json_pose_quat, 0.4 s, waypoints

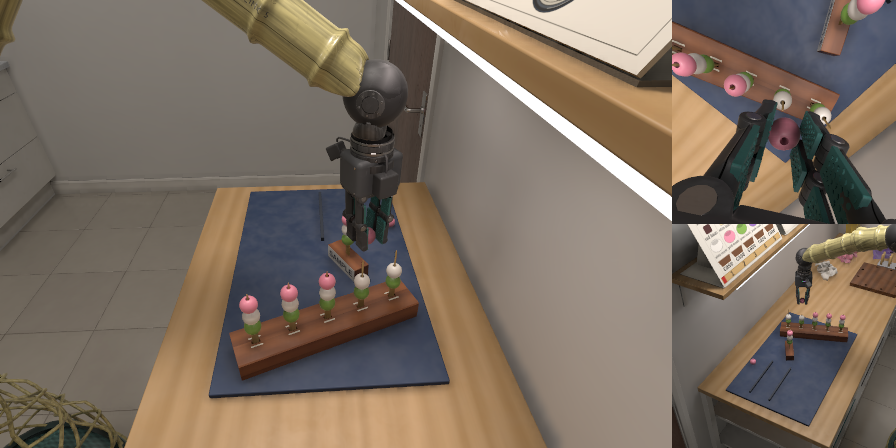R 382 -817 241, 1 0 -100, 72 -69 0, 26. Base. Camera -141 -918 647, 77 23 -59, 29 -96 0
{"arm": {"position": [0.382, -0.817, 0.241], "rotation": [0.001, 0.919, 0.394, 0.003], "gripper": 0.026}, "base": [0.000, 0.000, 0.000]}

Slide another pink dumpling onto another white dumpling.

{"arm": {"position": [0.378, -0.817, 0.237], "rotation": [0.001, 0.919, 0.394, 0.000], "gripper": 0.020}}
